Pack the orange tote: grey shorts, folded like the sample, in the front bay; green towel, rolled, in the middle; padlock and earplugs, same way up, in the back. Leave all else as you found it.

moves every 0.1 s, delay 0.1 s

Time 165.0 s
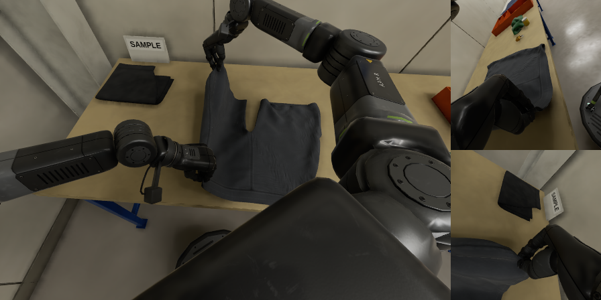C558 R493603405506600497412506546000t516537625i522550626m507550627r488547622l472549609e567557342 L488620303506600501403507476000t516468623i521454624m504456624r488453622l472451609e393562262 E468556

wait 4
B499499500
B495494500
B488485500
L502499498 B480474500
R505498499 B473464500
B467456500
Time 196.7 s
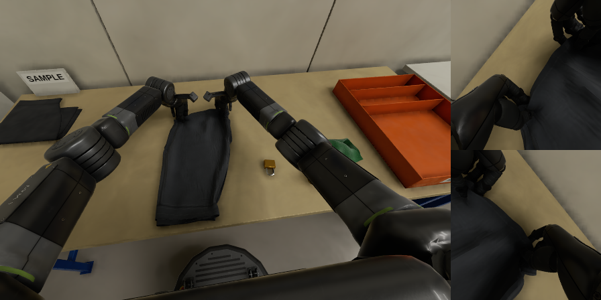C554 R498642399504599490458511590000t522560618i521574625m504542623r487557621l473558609e546586315 L456642395498599489485489402000t515463624i522447626m505449626r488453622l473451610e429578302 E492552

R502475494 L501475494
R502474493501500500500 L501473492
R501474491 L500475490501500500500
R502475489502500501500 L500475489502500500500
R502477487503500501500 L500477487503500499500
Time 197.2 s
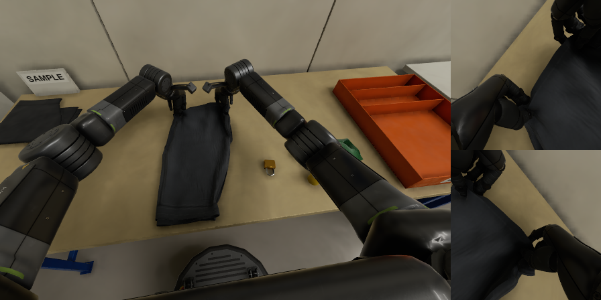C554 R499630396505600492458510590000t522560618i521574625m505541622r487557621l473558609e552587315 L456630392498600491485490402000t515463624i522447626m505449626r488453622l473451610e421576301 E492552

R502478485503500502500 L501477486504500499500
R502479484504500502500 L501480485504500499500
R502483484504501502500 L501483485504500499500e481496492
R502487487503501501500 L500487487503500499500
R501490490502500501500 L500490490503501500500
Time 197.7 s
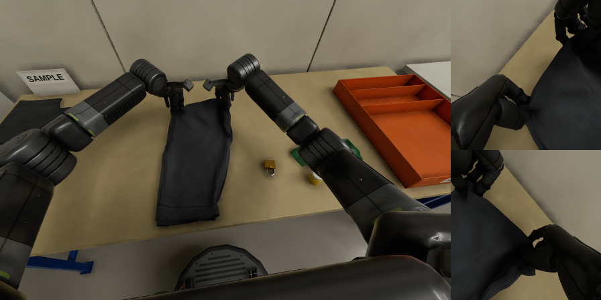C554 R500621390501600498458502591000t522561618i521574625m505540622r487557621l473558609e560591313 L456621385499600498485498401000t515462624i522447626m505449626r488453622l473451610e410575297 E492552

R501495494
L500497498
hold
hold
hold
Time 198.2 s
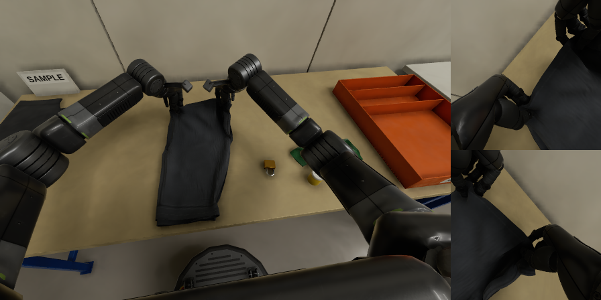C554 R500619388501600499458501591000t522561618i521574625m505540622r487557621l473558609e562592312 L456619384499600500484499401000t515462624i522447626m505449626r488453622l473451610e407574295 E492552

hold
R500495494 L500496494
R501491489 L501492489
R502487482 L502487482
R502485477501499501500 L502484477501501499500
R502484472 L502483472
R502484469501498501500e515504495 L502485469
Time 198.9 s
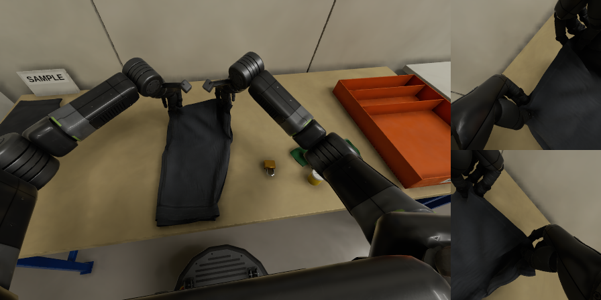C554 R500615382500600500457500591000t522561618i521574625m505540622r487557621l473558609e566594310 L457615378500600500484500401000t515462624i522447626m505449626r488453622l473451610e402574293 E492552

R502486467 L503486467501501500500
R502488466501498501500 L503488467501502500500
R502491466501498501500 L503490467501503499500
R503493465501498501500 L503493466e484498487
R503496465501498501500 L503496465501502499500
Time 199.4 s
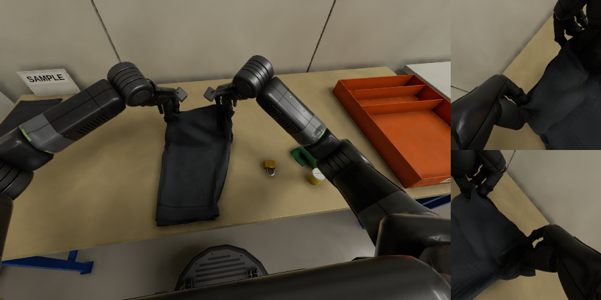C554 R501609366499600503455497589000t522561618i521575625m505540622r487557621l473558609e573597307 L458609362500600503481503402000t515462624i522447626m505449626r488453622l473451610e393574286 E492552

R503499465501497501500 L503499465501502500500
R503503465501497501500 L502503465501503500500
R502506465501497501500 L502506465502503499500
R502510465501497501500 L502509465502503499500
R502512466501497501500 L503511466502503499500
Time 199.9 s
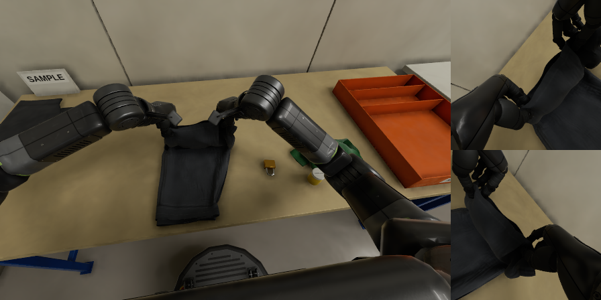C554 R502609349497600505451494587000t522561618i521575625m505540622r487557621l473558609e579602301 L459609345502600506477506403000t515462624i522447626m505449626r488453622l473451610e385575278 E492552

R503513467502497501500 L503513467502503500500
R503514468502497501500 L502515469502503500500
R503516468502497501500 L502516470502503499500e490505481
R503517469502497501500 L502516471502503499500
R503519470502497501500 L502518472502503499500
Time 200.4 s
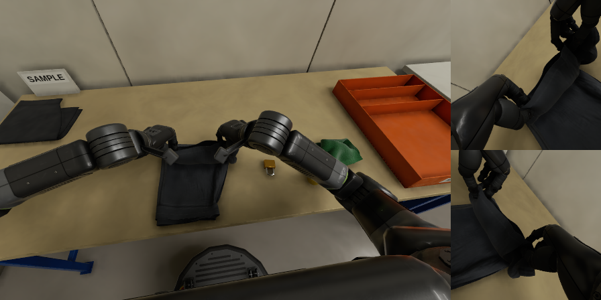C554 R503616333494599509447490584000t522561618i521575625m505540622r487557621l473558609e586609291 L460617329503599510472510404000t515462624i522447626m505449626r488453622l473451610e379579269 E492552

R502520471502497502500 L502521474502503499500
R502522473 L502523477502503499500
R502524475502498502500e516506475 L502524478502502500500
R503524478 L502523481502502499500
R503522481502498501500 L502522484502501499500
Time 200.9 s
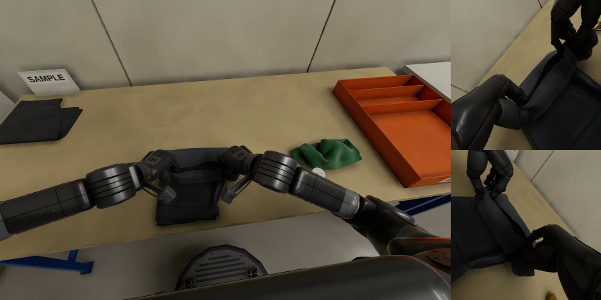C554 R504627319492599512444485581000t522561618i521575625m505540622r487557621l473558609e593614278 L461628317505599513468514406000t515462624i522447626m505449626r488453622l473451610e376585259 E492552

R502518486501499501500 L501518488502501500500
R501514490501499501500 L501514491501501500500
R501507495 L500507496
hold
L500500501500500500500
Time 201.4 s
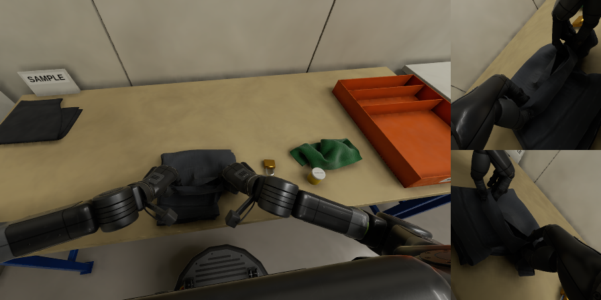C554 R504636312490598514442483580000t522561618i521575625m505540622r487557621l473558609e598615270 L461636312506599516466517407000t515462624i522446626m505449626r488453622l473451610e376588253 E492552

hold
hold
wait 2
R500500502 L500500501
hold
hold
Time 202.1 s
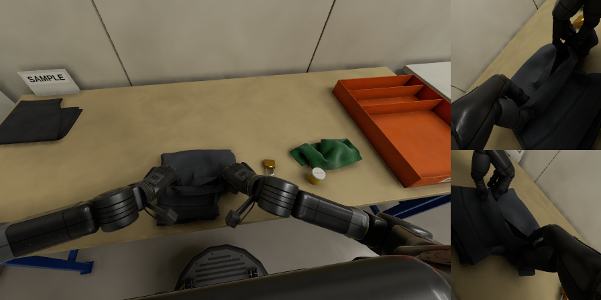C554 R504636313490598514442483580000t522561618i521575625m505540622r487557621l473558609e598615270 L461636312506599516467517407000t515462624i522446626m505449626r488453622l473451610e376588253 E492552

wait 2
R500501500499500499500t497515491m500498499 L501500500499500500500t504467484m500512494
R500502499498500499500t496503497i499488498m500506501r500504501l500504500 L501501500498500501500t502477490i498513494m499504496r499494501l499495500
R500503499497500498500t494480505i500493500m499521504r500510501l500508500 L501502500497500502500t500499498i499494500m499490499r499484501l498487501
R500502500497500498500t493466506i500496500m499525504r500509500l499512500 L500502500496500502500t499514501i499484499m499482499r500477500l499478500
R500502500497500498500t494466506i500498501m499528504r500512500l501509500 L501502500496500501500t500518501i499483499r500482500l500480500
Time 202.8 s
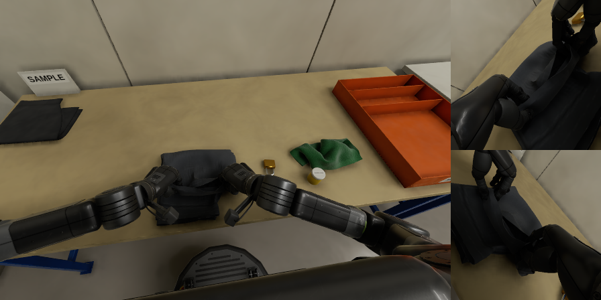C554 R504637312492599511442486580000t521554619i521572625m504549623r487563622l473563610e597615271 L461637312505599513466514407003t515461623i521443626m504444625r487444622l471443610e376589254 E492552

R500502500497500498500t494466503i500500501m500521501l500508500 L500502500497500501500t500518502i500486499m500486500r501490499l501488499
R500503499497500498500t498486500m500515499r500505500 L501502499497500501500t500507500i500494499m500494500r501495500l501494499
R500502499497500498500t499496500m501510499 L500502499497500502500i500499500
Rm500505499 L501501500498500501500t500499500
R500500500t501503500i500498499m500504500r500498500l500499500
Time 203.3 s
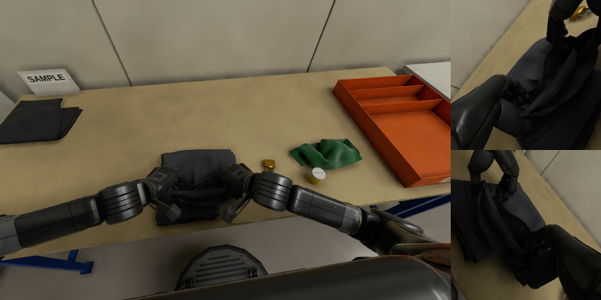C554 R504638311495600506441492581039t514520624i521571626m504578624r487572622l472573610e595616273 L461638311502600507466508406035t515478624i521428625m504428625r488428622l472426609e377589256 E492552

Rt501507499i500495499m500498500r500496500l500497500
Rt501513497i500493498m500495500 L500499500
Rt502518496i500491498m500493500
Rt501515496i500492498m500495500
Rt500506499i500496500m500497500r500499500l500498500
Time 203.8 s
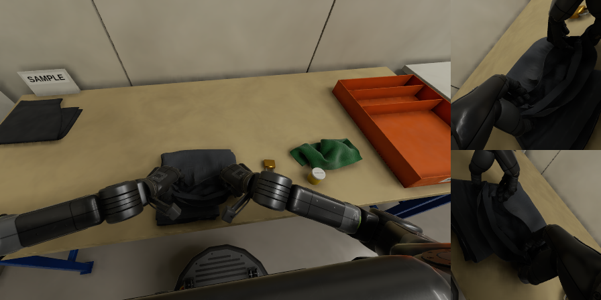C554 R504638311495600506441492581017t516536621i521562624m504574624r487568622l472571610e595616273 L461638311503600507466508406035t515478625i521429625m504428625r488428622l472426609e377589257 E492552

Rt499498501m500498500r500497500l500496500
Rt499494502i500501501r500496500
Rt499494503i500501501l500496500
Rt500495502i500502501m500500501r500498500
Rt500496502r500498500
Rm500499501r500498500l500498500
